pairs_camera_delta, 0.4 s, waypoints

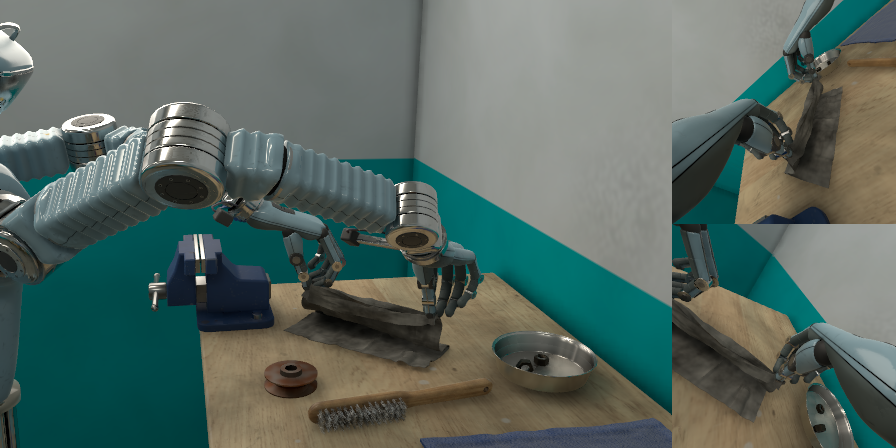R 149 127 1089, -2 96 27, 45 -24 86, 0, tips 16 81 126, 24 92 127, 6 92 127, -11 90 123, -28 93 106. L -38 96 1183, -1 96 28, -98 5 -18, 0, tips 15 -80 126, 25 -93 127, 6 -94 127, -11 -90 122, -28 -93 106. Camera 500, 3 -96 -27

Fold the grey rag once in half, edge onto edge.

R: position x=-17 y=+44 z=-14 rotation rx=-0.2 ry=-0.2 rz=+0.4 grip=+1 thumb thumb_x=+1 thumb_y=+17 thumb_z=-7 index index_x=-2 index_y=-9 index_z=-3 middle middle_x=+0 middle_y=-7 middle_z=-2 ring ring_x=+0 ring_y=+0 ring_z=+0 little little_x=+0 little_y=+0 little_z=+0 | L: position x=-16 y=+44 z=-15 rotation rx=-0.3 ry=-3.0 rz=+0.5 thumb thumb_x=+2 thumb_y=-15 thumb_z=-6 index index_x=-2 index_y=+8 index_z=-3 middle middle_x=-1 middle_y=+7 middle_z=-2 ring ring_x=+0 ring_y=+0 ring_z=+0 little little_x=+0 little_y=+0 little_z=+0
